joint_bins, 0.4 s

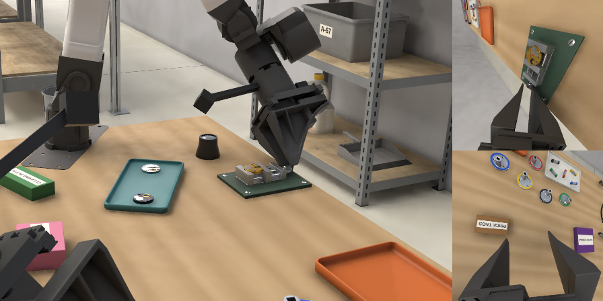R joints -30 -32 143 42 63 92, 313 -312 113, 58 18 -79, 76 -47 44, 75. L joints -16 9 138 2 47 37, 395 256 22, 56 -55 -62, -38 50 -78, 16. Camera 450 -722 397, -13 93 -35, 99 16 4

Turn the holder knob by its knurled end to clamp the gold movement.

128 128 128 128 128 128 255 124 129 131 125 122 129 56
